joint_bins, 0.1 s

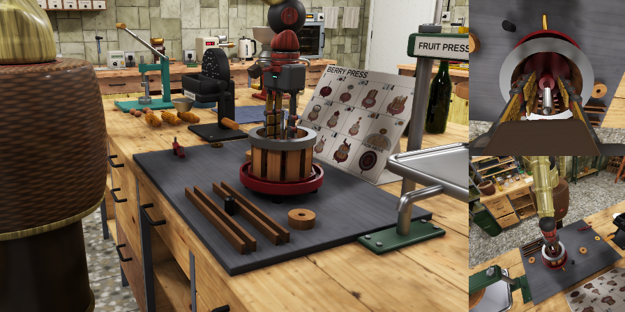R joints 32 33 33 85 -1 30 -32, 526 -317 961, -1 0 -100, 0 -100 0, 44. Torso joints 404. Base. Camera -98 -1048 1234, 53 79 -31, 83 -56 0

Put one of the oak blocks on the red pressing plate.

128 125 127 129 128 130 128 86 128 128 128 128
